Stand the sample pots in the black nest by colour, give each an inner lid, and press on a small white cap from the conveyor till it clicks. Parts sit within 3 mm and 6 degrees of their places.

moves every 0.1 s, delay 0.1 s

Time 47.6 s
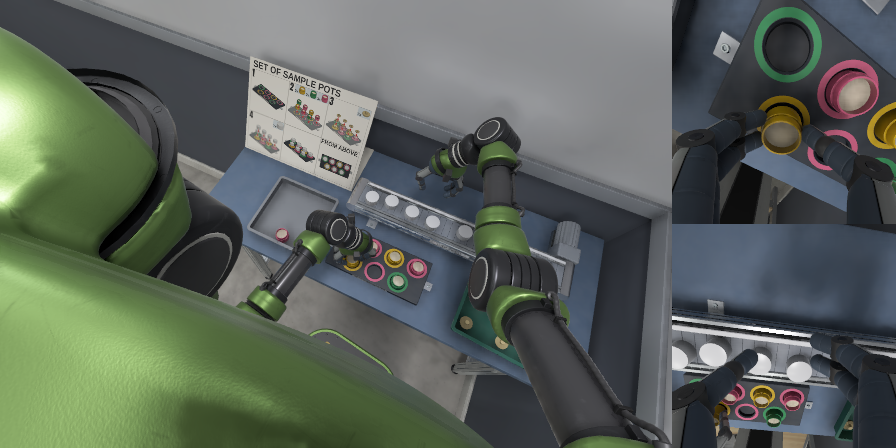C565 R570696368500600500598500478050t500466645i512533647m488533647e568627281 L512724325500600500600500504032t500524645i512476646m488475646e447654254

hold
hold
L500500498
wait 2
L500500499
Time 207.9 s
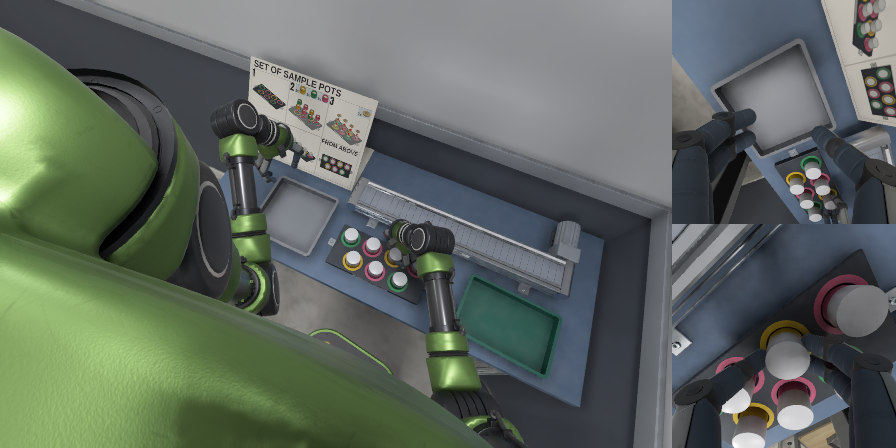C565 R544722329501600498553498416031t500478644i512524646m488526646e554655230 L463684375500600499585500553053t500535645i512466647m488465646e459656285

R500501497
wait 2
Rt500521492i500482495m500481495
R500500497t500507498i500494499m500493499
Rt500499500i500501500m500501500
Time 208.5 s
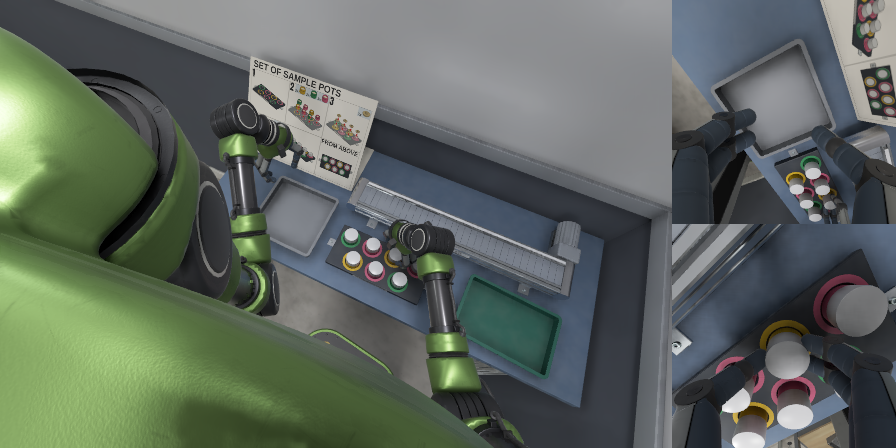C565 R544722329501600498553498416031t500477644i512525646m488526646e554655229 L463684375500600499585500553053t500535645i512466647m488465646e459656285

R500499497t500498500i500502500m500502500
R500498498t500497500i500503500m500503500
R501496498t500497500i500504500m500504500
R501489499t500490501i500510500m500509500
R501480498i500508500m500506500
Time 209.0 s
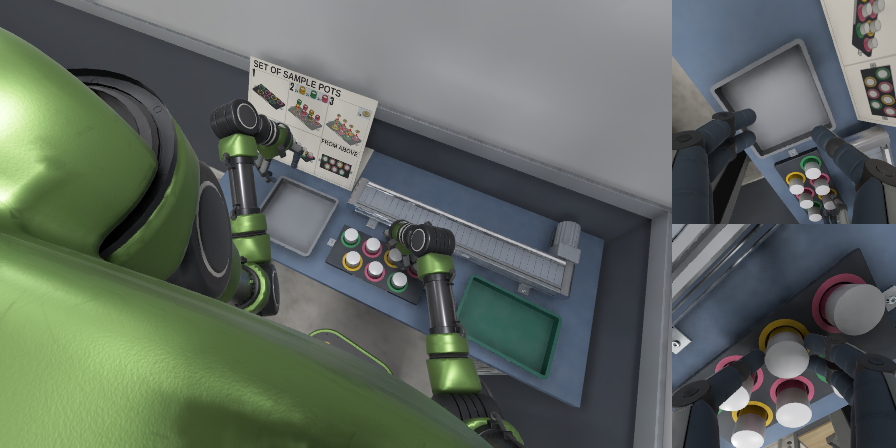C565 R544722329501600498554498416038t500473644i512528646m488529647e554656229 L463684375500600499585500553053t500535645i512466647m488465646e459656285

R500472494
R500466488501500500500
R500458478t500498500
R501451470501500501500
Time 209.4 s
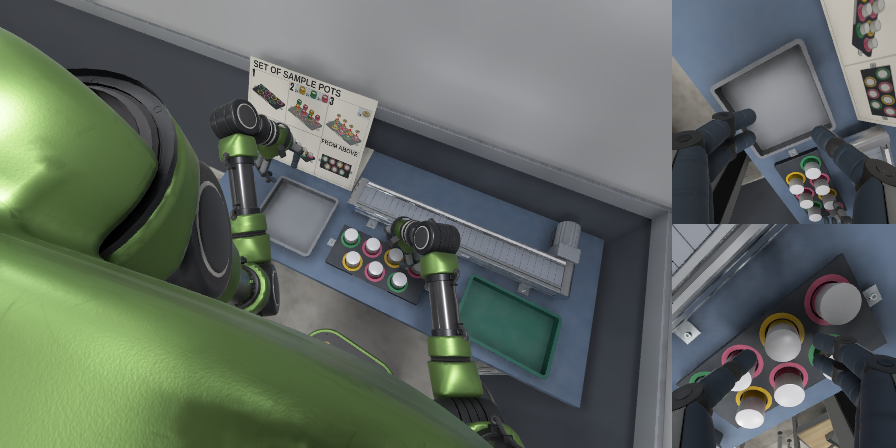C565 R544714327501600498553498416053t500465645i512535646m488535647e554656226 L463684375500600499585500553053t500535645i512466647m488465646e459656284

R501451467
R501457469
R501468476500500500500
R501479484
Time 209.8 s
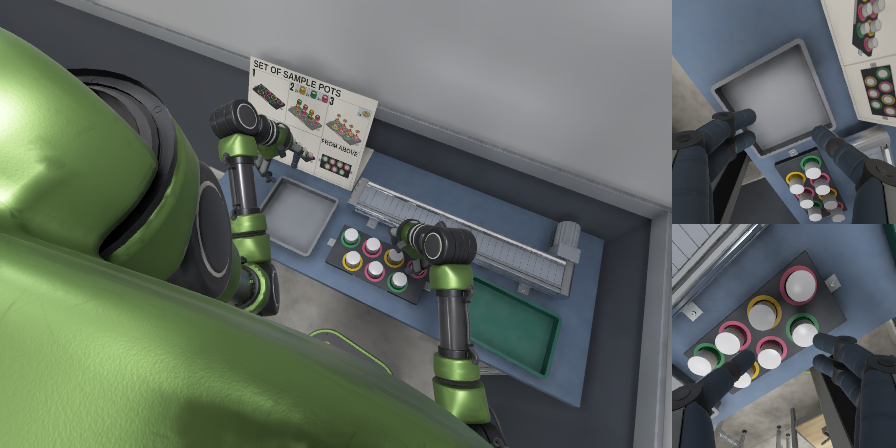C565 R544698318500600500553500415055t500464645i512535646m488535647e554657218 L463684375500600499585500553053t500535645i512466647m488465646e459656285

R501489491
hold
hold
hold
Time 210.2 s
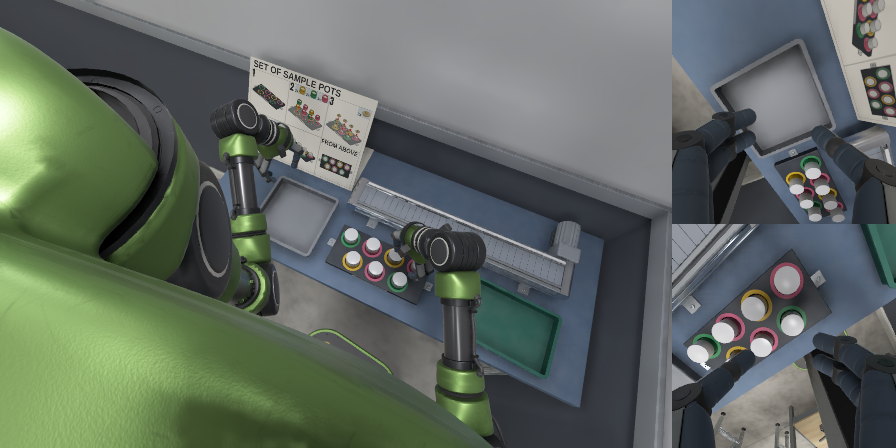C565 R544692314500600500553500415055t500464645i512535646m488535647e554657215 L463684375500600499585500553053t500535645i512466647m488465646e459656285

hold
hold
hold
hold
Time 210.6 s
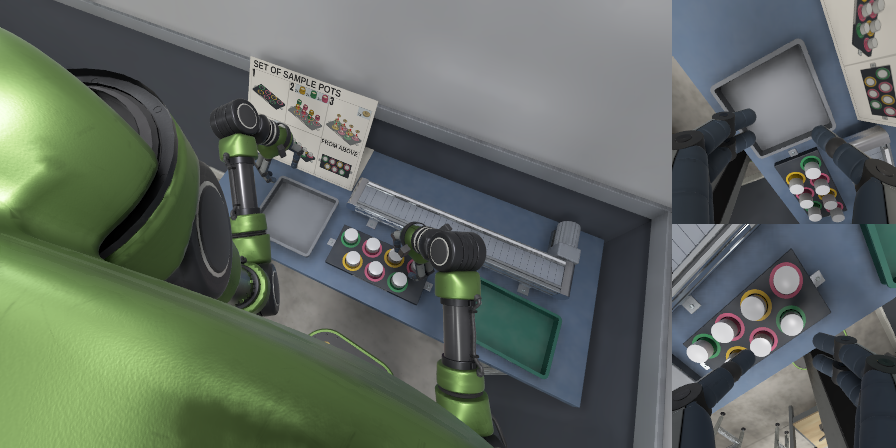C565 R544692314500600500553500415055t500464645i512535646m488535647e554657215 L463684375500600499585500553053t500535645i512466647m488465646e459656285

hold
hold
hold
hold
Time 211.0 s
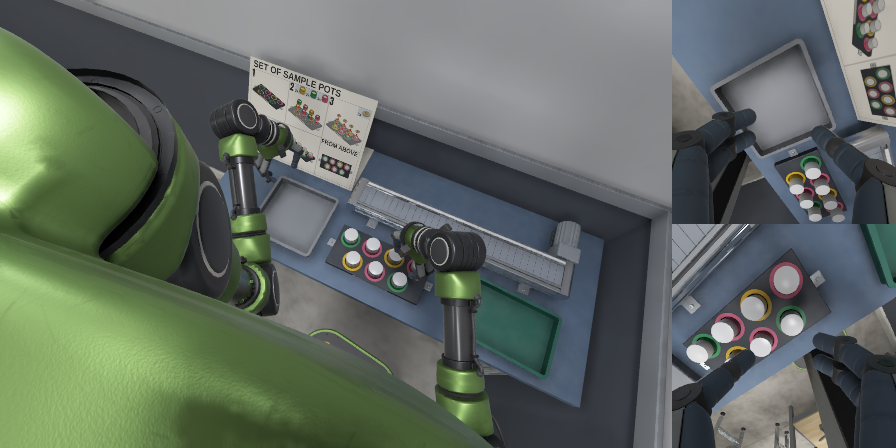C565 R544692314500600500553500415055t500464645i512535646m488535647e554657215 L463684375500600499585500553053t500535645i512466647m488465646e459656285

done
